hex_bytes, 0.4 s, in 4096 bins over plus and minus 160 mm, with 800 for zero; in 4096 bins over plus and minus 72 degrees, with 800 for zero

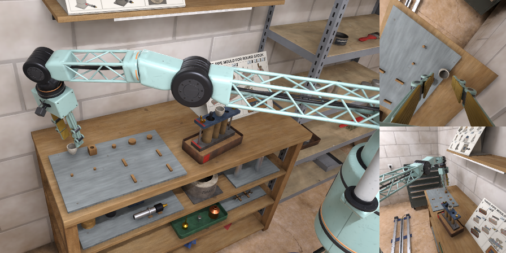R -358 848 1006, 12 98 19, -85 0 53, 62. Camera 947, 7 59 80, 99 -11 0

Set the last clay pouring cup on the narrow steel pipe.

81C8138077C37FD6F2A5C
